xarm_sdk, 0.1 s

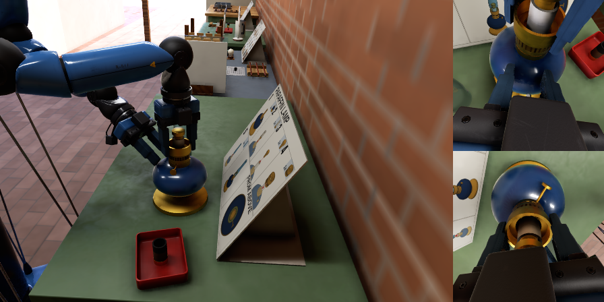R 495 52 959, 0 0 -100, -81 -59 0, 59. L 443 73 919, 75 -33 -57, -40 -92 0, 40. Base. Camera 654 -620 1350, -5 86 -50, 100 9 4
right.set_servo_cartesian([495.1, 51.9, 959.4, 179.9, -0.3, -53.7])
right.set_gripper_position(533)
left.set_servo_cartesian([442.6, 73.3, 918.7, 179.7, -55.1, -23.1])
left.set_gripper_position(359)
base.move(0.0, 0.0, 0.0)

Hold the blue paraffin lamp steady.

right.set_servo_cartesian([495.7, 51.1, 959.2, 179.9, -0.3, -54.3])
right.set_gripper_position(425)
left.set_servo_cartesian([444.3, 73.4, 916.9, 180.1, -55.0, -23.3])
left.set_gripper_position(358)
base.move(-0.1, 0.1, 0.0)
